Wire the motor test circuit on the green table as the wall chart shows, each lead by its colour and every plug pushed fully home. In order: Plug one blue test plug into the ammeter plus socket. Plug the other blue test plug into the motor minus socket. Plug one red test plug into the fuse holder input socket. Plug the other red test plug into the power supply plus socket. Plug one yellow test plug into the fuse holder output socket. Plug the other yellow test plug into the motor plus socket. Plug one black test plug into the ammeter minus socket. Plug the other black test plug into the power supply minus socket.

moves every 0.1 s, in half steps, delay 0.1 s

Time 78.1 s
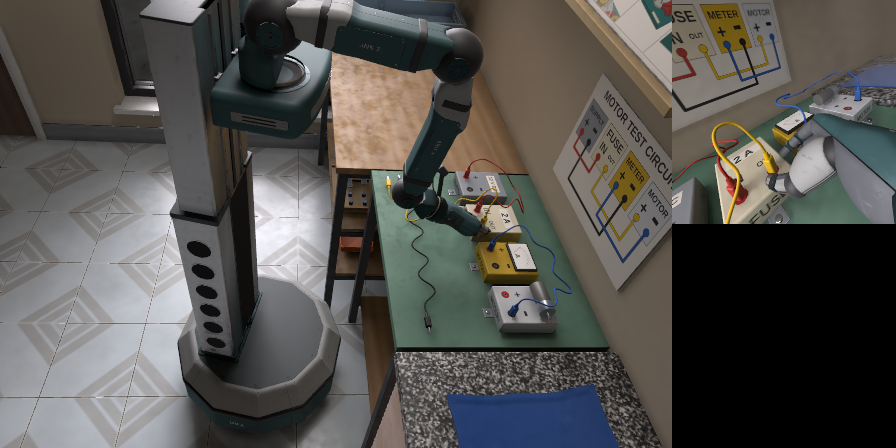C547 R611726470566557550559502419017t515526624i514572625m506543574e565611465

R425444475492502511500
R405442491487496518500i500498500
R395448515481486523500
R396464549476472526500
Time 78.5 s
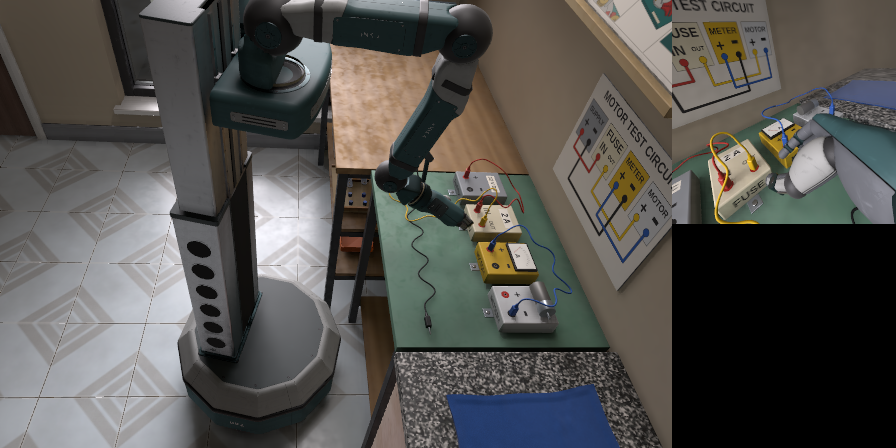C547 R595715466559566545559502420015t515526624i515568625m506543574e565598461

R407482579473460524500
R421498600475452520500
R432508606476448516500
R438516605476446514500
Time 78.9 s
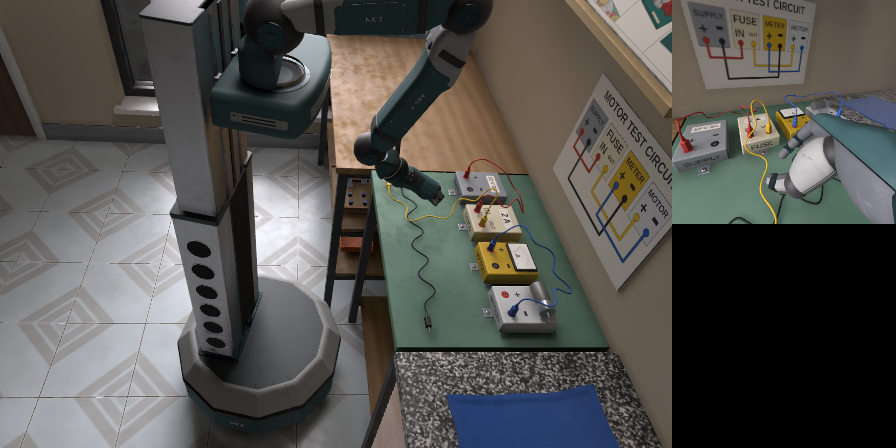C547 R575712481535582545579499439015t515526624i515568625m506543574e564589470

R441526602478446514500
R444538596481448511500
R451546585485454508500
R461546563489466506500
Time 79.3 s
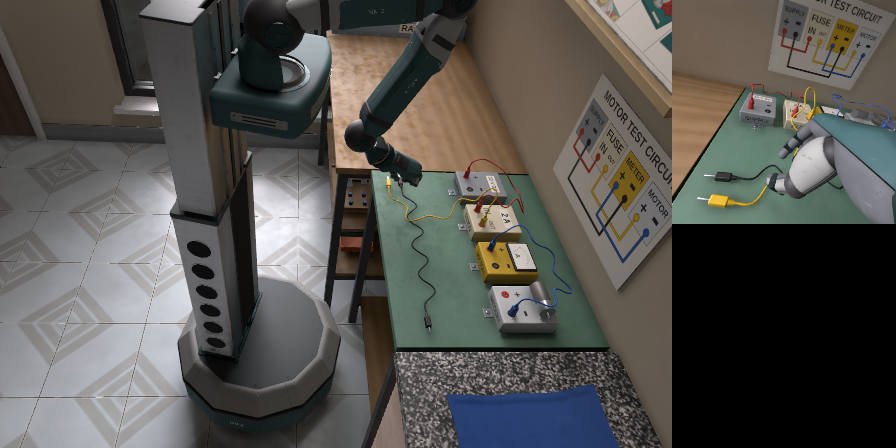C547 R563719500512591540596499472015t515526624i515568625m506543574e563591489

R474538543492476503500
R485522523
R496508511500496500500
hold
